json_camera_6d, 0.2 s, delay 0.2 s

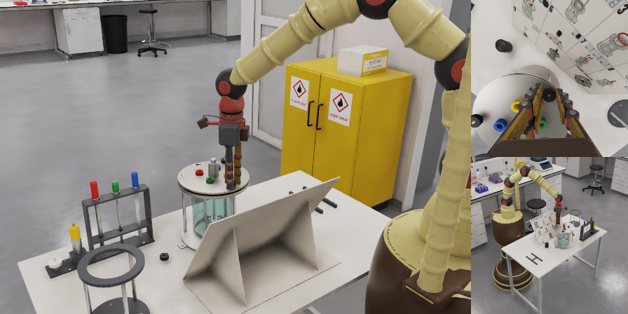R -11 65 1254, 0 91 41, -20 40 -90, 24. Base. Camera 810, 1 -91 -41
{"arm": {"position": [-0.011, 0.065, 1.254], "rotation": [0.980, 0.083, -0.179, -0.197, 0.400, -0.895], "gripper": 0.024}, "base": [0.000, 0.000, 0.000]}

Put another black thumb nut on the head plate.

{"arm": {"position": [-0.012, 0.065, 1.254], "rotation": [0.998, 0.024, -0.054, -0.059, 0.408, -0.911], "gripper": 0.040}, "base": [0.000, 0.000, 0.000]}
